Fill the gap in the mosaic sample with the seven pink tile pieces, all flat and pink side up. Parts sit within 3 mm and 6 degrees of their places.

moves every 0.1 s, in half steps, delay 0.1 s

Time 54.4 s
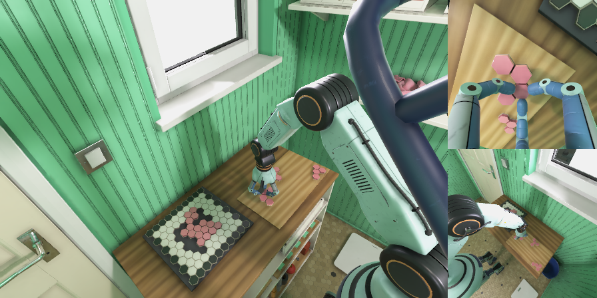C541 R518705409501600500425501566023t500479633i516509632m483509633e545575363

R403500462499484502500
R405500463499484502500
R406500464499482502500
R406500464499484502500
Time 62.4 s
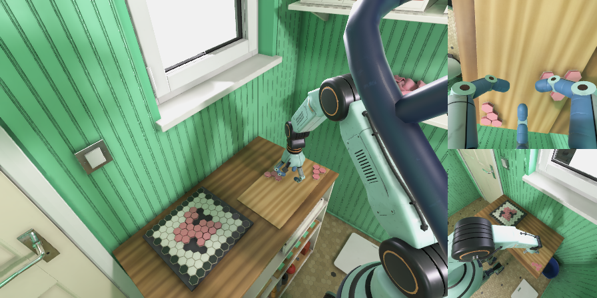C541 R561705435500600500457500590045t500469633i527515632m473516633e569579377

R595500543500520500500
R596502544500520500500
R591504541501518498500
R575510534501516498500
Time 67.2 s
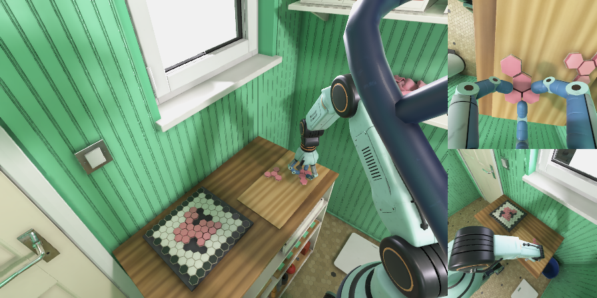C541 R565705431501600500449500586033t500474633i522512633m479512633e571577376

R407500444499470502500
R407500444499468502500
R408500442499468502500
R407500444499470502500
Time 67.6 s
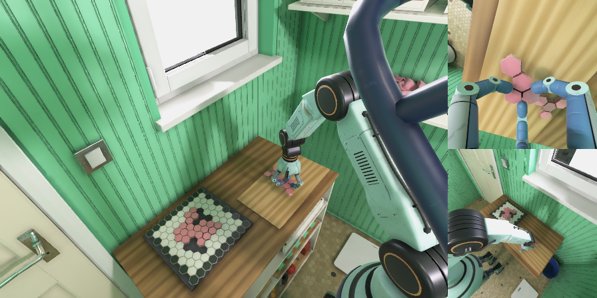C541 R545705419500600501430500571033t500474633i522512633m479512633e560573370

R408500442498470499500
R409500445500470500500
R409498445499470502500
R410498443499470502500
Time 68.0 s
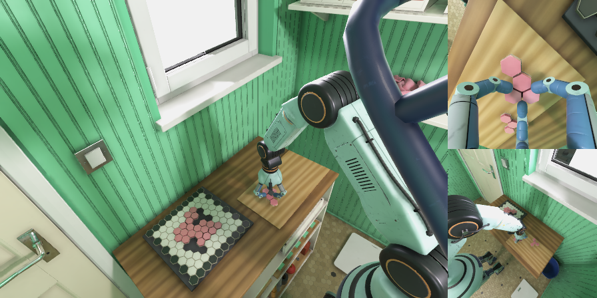C541 R524705406501600500415500553033t500474633i522512633m479512633e549572363

R409500445499470502500
R407500444499468502500
R407500444500468500500
R407500444500470500500
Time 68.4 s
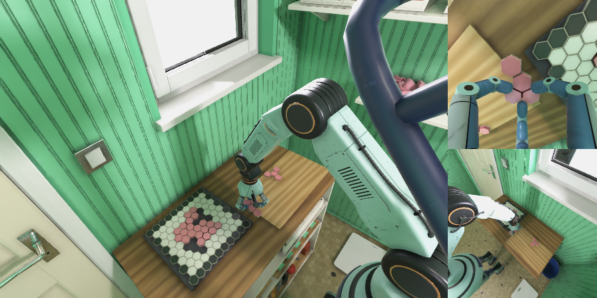C541 R504705394501600501405500531033t500474633i522512633m479512633e539574355

R408500442497470501500
R406500442497468501500
R407500444499468502500
R407500444499470502500
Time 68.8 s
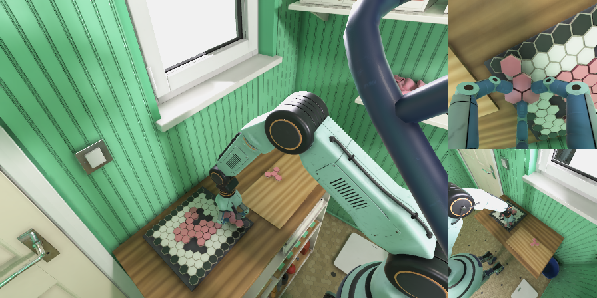C541 R483705381501600500400501508033t500474633i521512633m479512633e529577348

R409500445499470502500
R410502443500470500500
R408502442500470500500
R409504445499470502500
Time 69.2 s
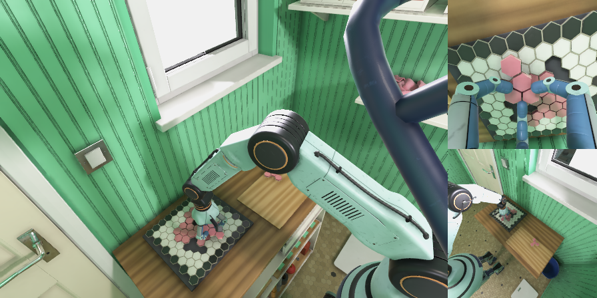C541 R463705368501600500401501485033t500474633i521512633m479512633e519584341

R428512456499476502500
R448520469499482502500
R471520482499490502500
R488516492
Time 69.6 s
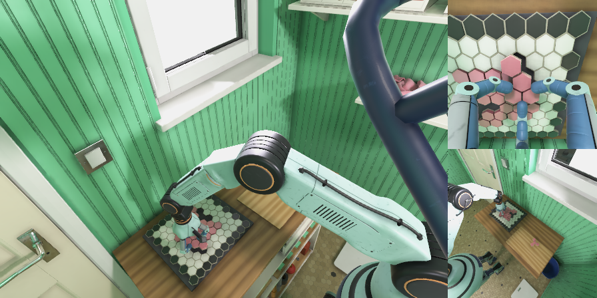C541 R451708361501600500404501471033t500474633i521512633m479512633e513591337

R496510498
hold
hold
R500500500500498500500
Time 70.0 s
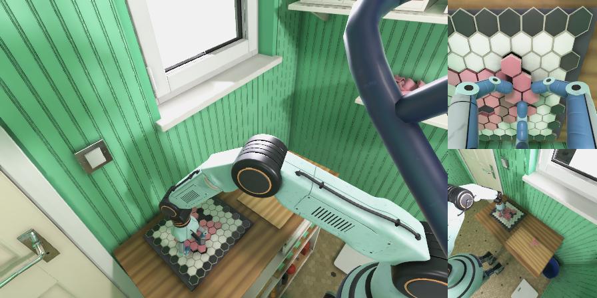C541 R450710360500600500404500471033t500474633i521512633m479512633e512592337

hold
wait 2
Ri494499497m505497497
R501502498
R503506499500498500500
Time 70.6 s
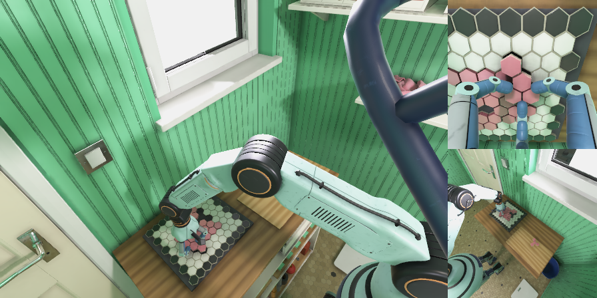C541 R450710360500600500405500470033t500474633i521512632m479512633e512592337

R503508499
R501508498
R500508500
R500506500
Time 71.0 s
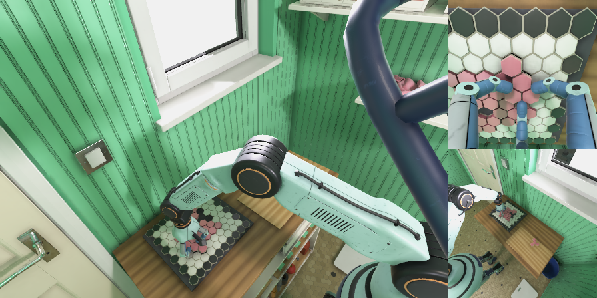C541 R451712360500600500405500469033t500474633i521512632m479512633e512593337

R500504500
hold
R500502500
hold
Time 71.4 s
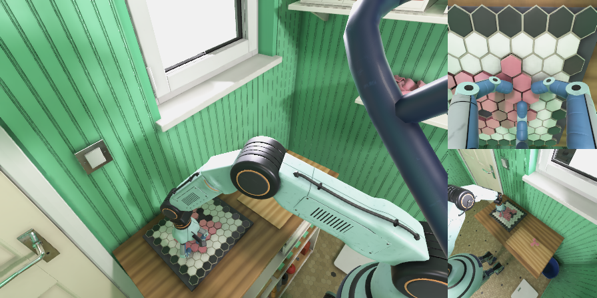C541 R450712360500600500405500469033t500474633i521512632m479512633e511594337

hold
Rt500502499i496499498m504498497
Rt500501499i499500499m502499499
Rt500499500i501501500m499501500
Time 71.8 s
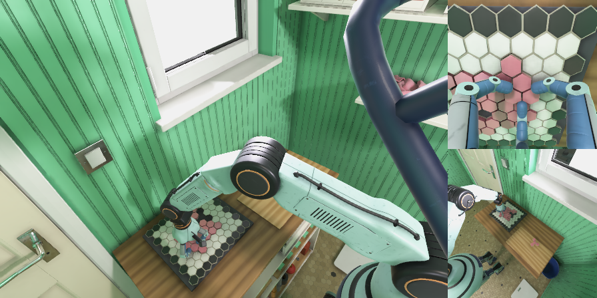C541 R451713360500600500405500469033t500474633i521512632m479512633e511594337

Rt500496500i503502500m497502500
Rt500494500i505503500m495503500
Rm495503500
Rt500498500
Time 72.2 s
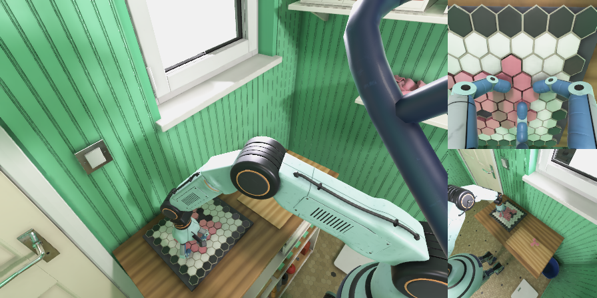C541 R451713360500600500405500469043t500469632i525514632m475514632e511594337

hold
hold
hold
R506486505t500504500i497499500m503499500
R517470515500502500500
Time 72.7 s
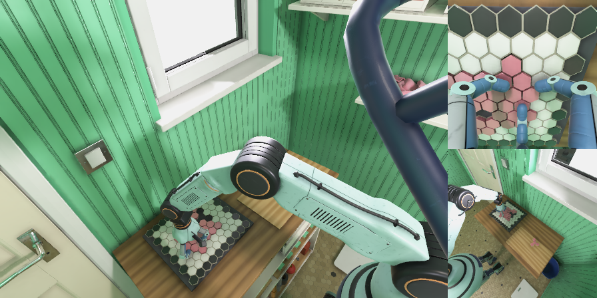C541 R451711361500600500405500469044t500470633i526515632m474515632e512593337

R538464536500504500500t500503500
R559468557500504500500t500502499m502499499
R571478569500506500500t500501500m500499500
R575490571498506499500
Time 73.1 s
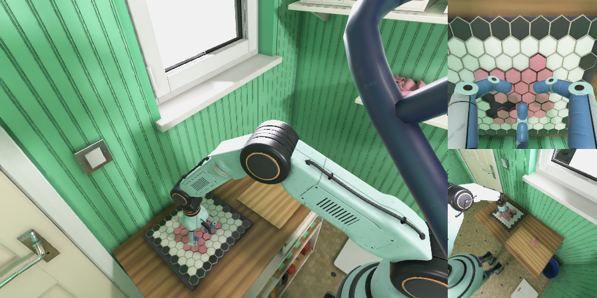C541 R463705372500600500404500473038t500473632i523514632m477514632e519584343

R576498572498506499500t500500501m500500501
R576500572501508498500
R574500573501508498500
R573500570500506500500
